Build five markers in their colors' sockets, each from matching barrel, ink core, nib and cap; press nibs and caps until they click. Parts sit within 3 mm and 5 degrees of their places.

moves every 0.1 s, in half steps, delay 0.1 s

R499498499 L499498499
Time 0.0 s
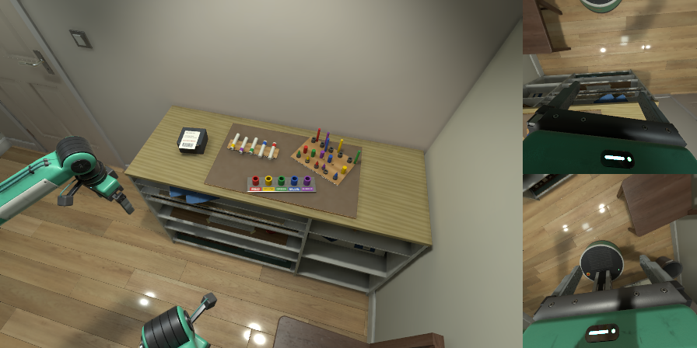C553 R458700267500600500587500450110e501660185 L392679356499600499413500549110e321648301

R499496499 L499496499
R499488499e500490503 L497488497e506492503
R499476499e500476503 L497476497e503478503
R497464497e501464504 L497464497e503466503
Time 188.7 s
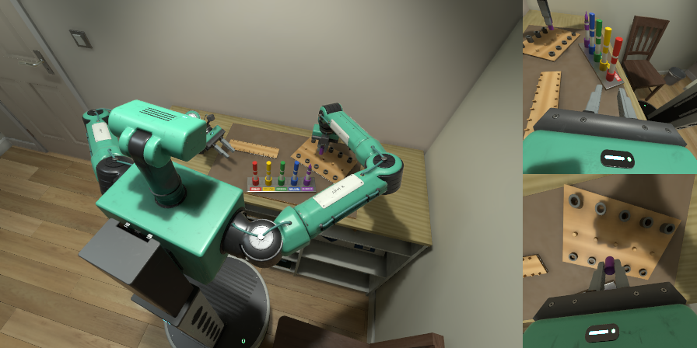C553 R567734457500600502596500473018e589660367 L468729446574544449444499417030e336692457

R458438422
R457438423
R457440423e510470455
R458442425
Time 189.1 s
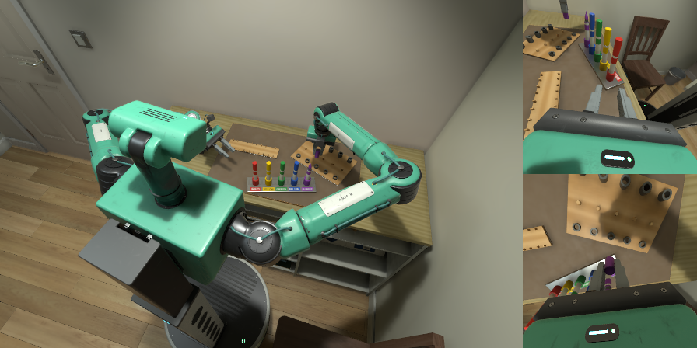C553 R559722442500600502596500473018e594653355 L468729446574544449444499417030e336693457

R463448431499498501500
R472472449
R484494471
R493504487
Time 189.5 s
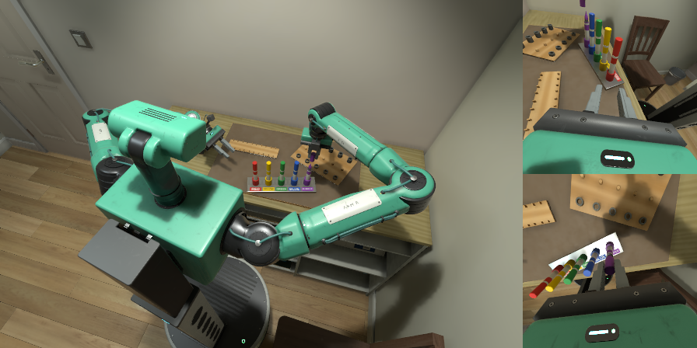C553 R551712428500600501596500474018e596649345 L467729446574544449444499417030e336692457

hold
hold
hold
hold
R497508497
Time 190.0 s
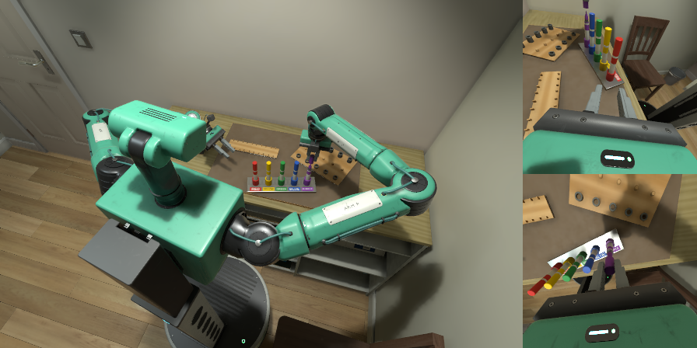C553 R550713427500600501596501474018e596649345 L468729446574544449444499417030e336692457

R497518497499500499500
R497530497
R499536499
R500536497e501508504
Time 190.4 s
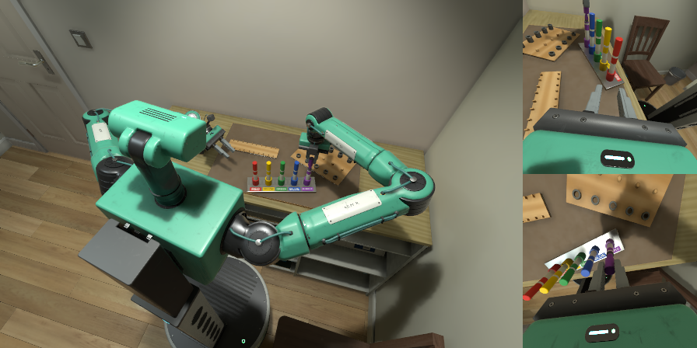C553 R550718427500600500596500474018e596651346 L468729446574544449444499417030e336692457

R500530497
R499524499
R499524499
R500528497
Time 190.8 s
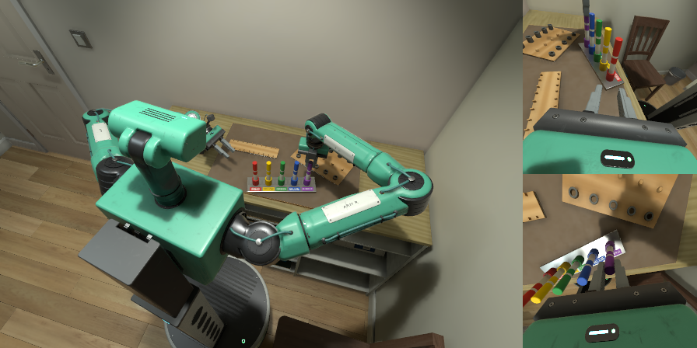C553 R550723427501600500596500474018e596652347 L467729446574544449444499417030e336692457

R502534496
R502536496
hold
hold
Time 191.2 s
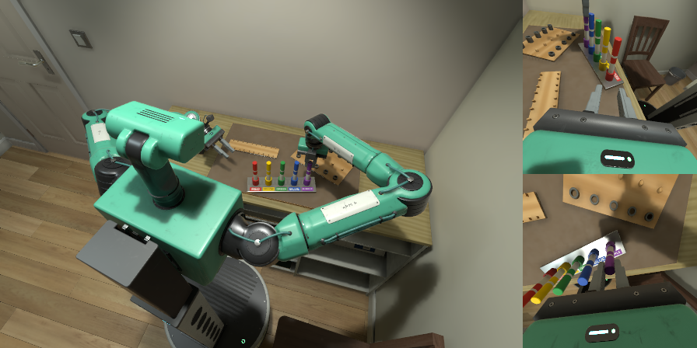C553 R550723427501600501596499474018e596653347 L467729445574544449444499417030e336693457

hold
R502516496499500501512
R502502496
R502498496
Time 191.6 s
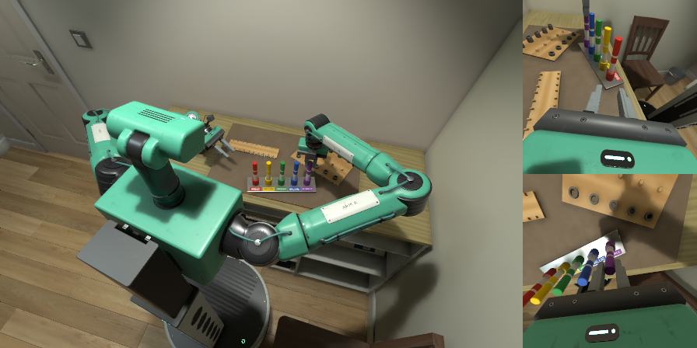C553 R550724427501600500596499474029e596653347 L467729446574544449444499417030e336693457

hold
hold
hold
hold
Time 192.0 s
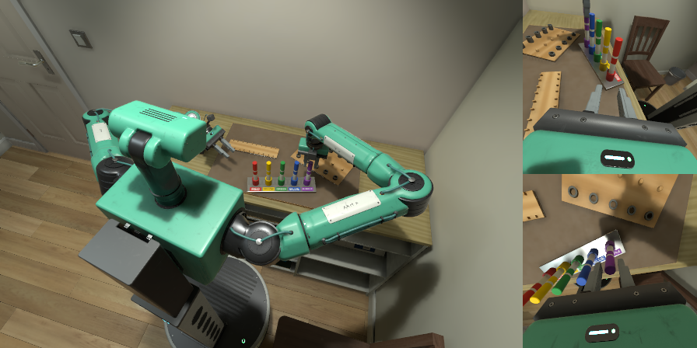C553 R550723426500600500596500474030e596653346 L467729446574544449444499417030e336692457

hold
hold
hold
R500476497
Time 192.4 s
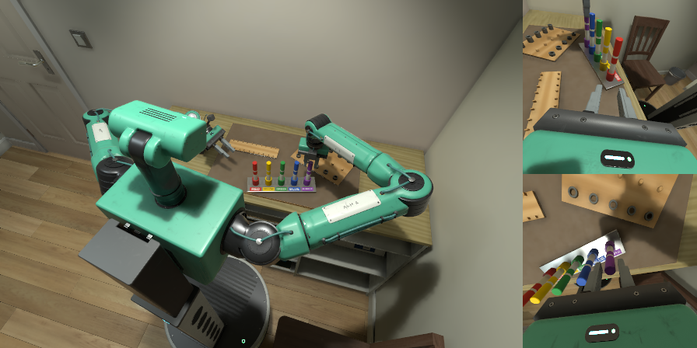C553 R550723427500600500596500474030e596653346 L468729446574544449444499417030e336692457

R503450497
R514430495
R529422490500500500530e500474476
R550426484e503476462
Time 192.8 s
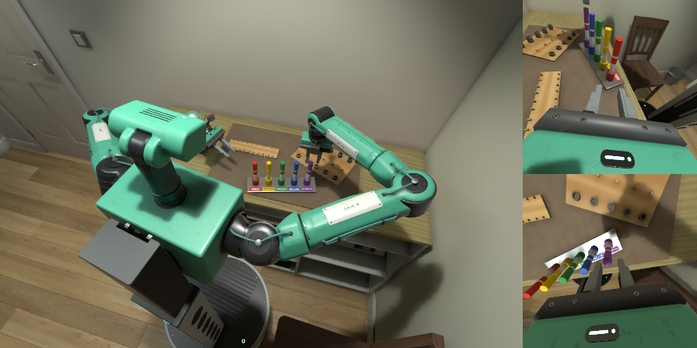C553 R552712426500600501596500474031e596650344 L468729446574544449444499417030e336692457

R562434481
R555452482
R536470489
R516484494
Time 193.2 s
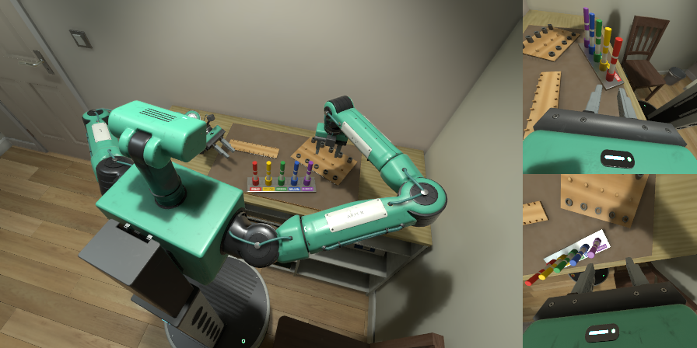C553 R563700423500600501596500474060e597647336 L468729446574544449444499417030e336692457

hold
R499498499
hold
hold
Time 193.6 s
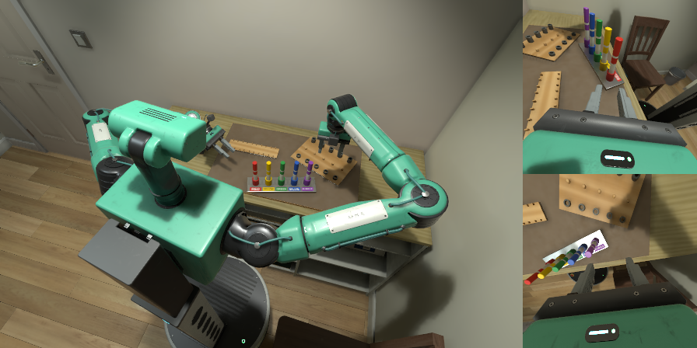C553 R565699423500600500596500474060e597647335 L468729446574544449444499417030e336692457

hold
hold
hold
hold
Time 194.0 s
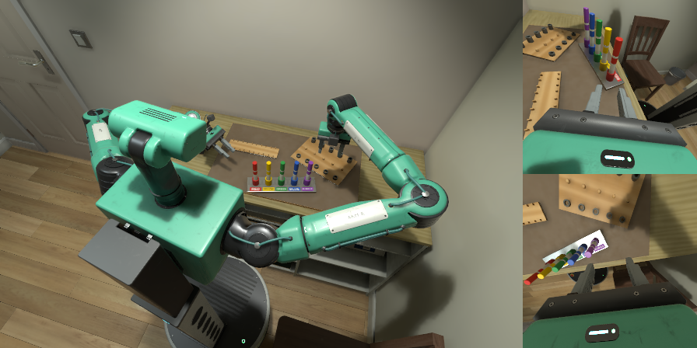C553 R565699423500600500596500474060e597647335 L468729446574544449444499417030e336692457

hold
hold
hold
hold
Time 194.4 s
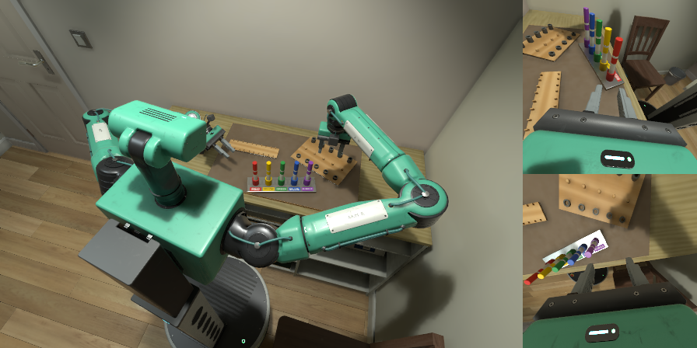C553 R565699423500600500596500474060e597647335 L468729446574544449444499417030e336692457

done
